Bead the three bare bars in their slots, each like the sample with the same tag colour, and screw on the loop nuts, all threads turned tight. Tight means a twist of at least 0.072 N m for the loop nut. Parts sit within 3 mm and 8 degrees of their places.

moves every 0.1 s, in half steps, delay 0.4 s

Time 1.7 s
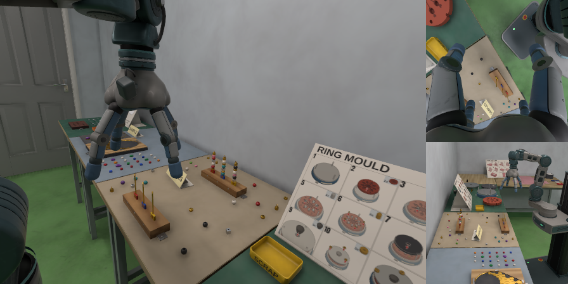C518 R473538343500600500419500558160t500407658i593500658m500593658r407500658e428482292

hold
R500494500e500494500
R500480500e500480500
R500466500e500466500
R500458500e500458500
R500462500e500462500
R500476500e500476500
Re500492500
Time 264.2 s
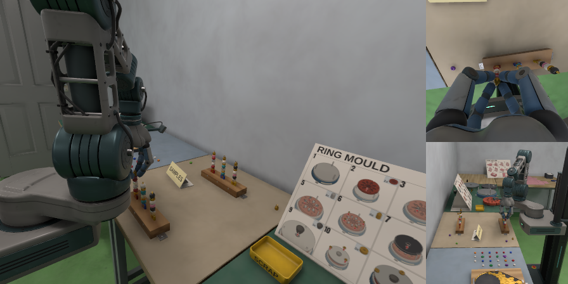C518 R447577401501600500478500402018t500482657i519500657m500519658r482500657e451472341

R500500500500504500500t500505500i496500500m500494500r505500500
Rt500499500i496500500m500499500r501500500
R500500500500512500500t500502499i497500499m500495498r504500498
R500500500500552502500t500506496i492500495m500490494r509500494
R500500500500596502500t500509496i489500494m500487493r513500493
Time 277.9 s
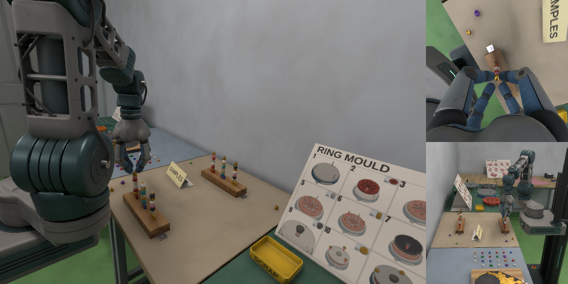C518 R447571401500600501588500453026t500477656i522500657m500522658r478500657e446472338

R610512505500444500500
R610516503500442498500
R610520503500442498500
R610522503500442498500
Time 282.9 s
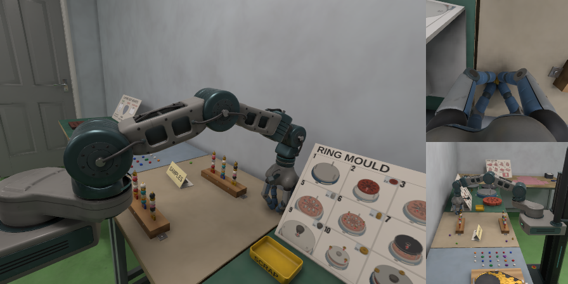C518 R570604406500600500491500600012t500484657i515500658m500515657r485500658e508518375

Rt500506497i491500495m500493496r509500495
hold
hold
R500480500e498498496
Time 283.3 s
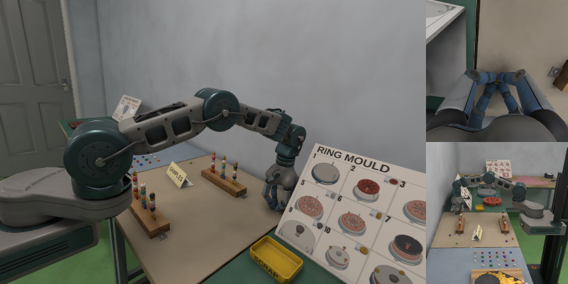C518 R570604406500600500491500600010t500485657i514500658m500514658r486500658e508518375

R498462500500498500500
R482458497500494500500
R460468494500488502500
R432470491500476502500
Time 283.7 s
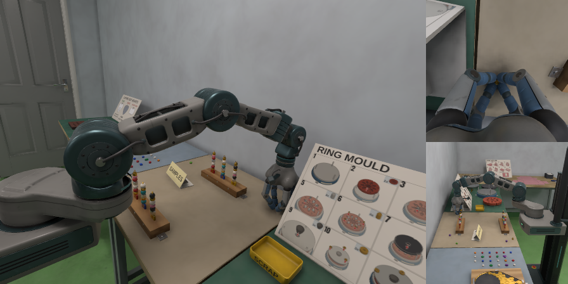C518 R570604405500600500491500600009t500486657i514500657m500513657r486500657e508518375

R413468486500464500500
R399466485500454500500
R395468485500448502500
R393472485500446502500
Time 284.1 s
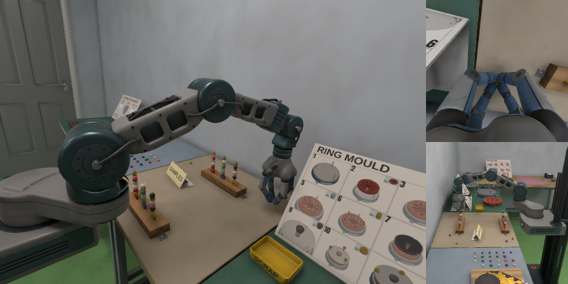C518 R564596405500600500484500599009t500486657i513500657m500513657r486500657e505512372

R393472485500446502500e428452459
R393472485500446502500
R393472485500446502500
R393474485500444502500
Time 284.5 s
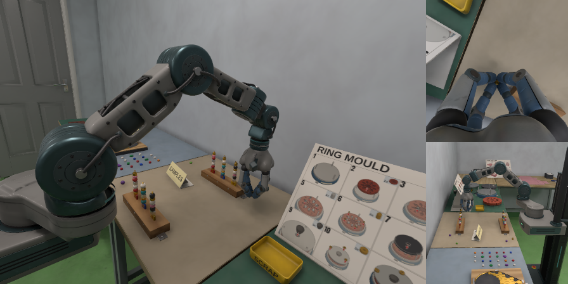C518 R543590402501600500452500587009t500486657i513500657m500513657r486500657e490497364

R393474485498444502500
R393474485498446502500
R393476485498446502500
R393476485500444504500
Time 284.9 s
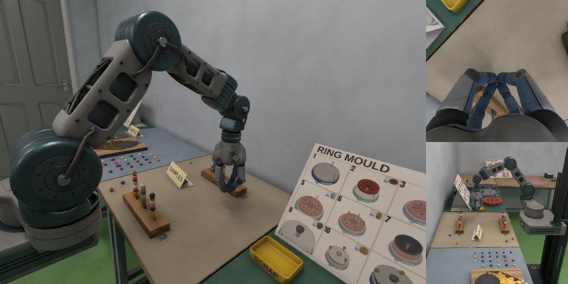C518 R520584398501600501421500562009t500486657i513500657m500513657r486500657e474487355

R392476487500444504500
R392478487500444502500
R392478487498446502500
R395480485498446502500
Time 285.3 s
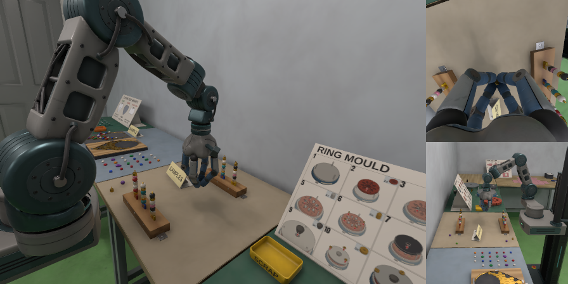C518 R494578394501600500402501521009t500486657i513500657m500513657r486500657e456477344

R400484487500448502500e462494456
R418490490500456502500
R438494491500468502500
R466502496498482502500t500504498i492499496m500493496r507499496
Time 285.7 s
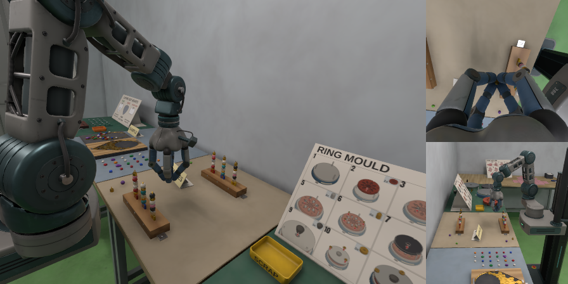C518 R474574392501600500401501486009t500486657i513500657m500513657r486500657e447473337

R486506499498492502500
hold
R500502500i492499496r507499497
hold
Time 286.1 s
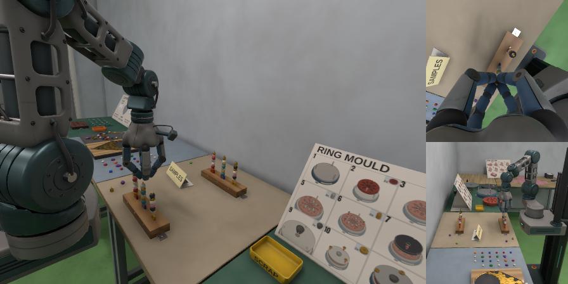C518 R458572389501600501409501458009t500486657i513500657m500513657r486500657e441472328

R500500500
hold
hold
R500502500500466500500i492499496r508499496
